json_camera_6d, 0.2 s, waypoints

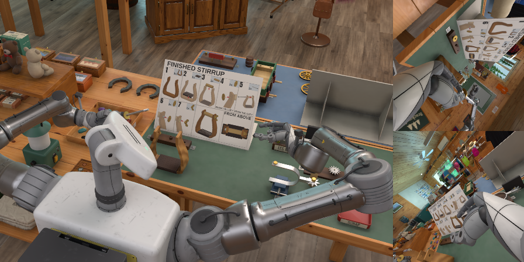R 218 -3 1483, -89 -10 44, 43 -50 75, 27, tips 14 20 134, 17 79 135, 7 47 80, -11 44 72. L -270 -55 1592, 83 -20 -52, -54 -54 -65, 0, tips 17 -40 133, 18 -62 135, 7 -48 68, -11 -47 60. Base. Camera 1183, 3 -78 -63
{"right": {"position": [0.218, -0.003, 1.483], "rotation": [-0.151, -0.859, -0.490, 0.429, -0.503, 0.750], "gripper": 0.027, "thumb": [0.014, 0.020, 0.134], "index": [0.017, 0.079, 0.135], "middle": [0.007, 0.047, 0.080], "ring": [-0.011, 0.044, 0.072]}, "left": {"position": [-0.270, -0.055, 1.592], "rotation": [0.153, -0.820, 0.552, -0.535, -0.538, -0.651], "gripper": 0.000, "thumb": [0.017, -0.040, 0.133], "index": [0.018, -0.062, 0.135], "middle": [0.007, -0.048, 0.068], "ring": [-0.011, -0.047, 0.060]}, "base": [0.000, 0.000, 0.000]}

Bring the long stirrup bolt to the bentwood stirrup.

{"right": {"position": [0.273, 0.007, 1.487], "rotation": [-0.229, -0.854, -0.466, 0.415, -0.519, 0.747], "gripper": 0.026, "thumb": [0.014, 0.021, 0.134], "index": [0.017, 0.081, 0.135], "middle": [0.007, 0.047, 0.080], "ring": [-0.011, 0.043, 0.071]}, "left": {"position": [-0.282, -0.051, 1.612], "rotation": [0.183, -0.830, 0.527, -0.394, -0.553, -0.734], "gripper": 0.000, "thumb": [0.019, -0.078, 0.112], "index": [0.027, -0.016, 0.104], "middle": [0.007, -0.048, 0.069], "ring": [-0.011, -0.047, 0.060]}, "base": [0.000, 0.000, 0.001]}
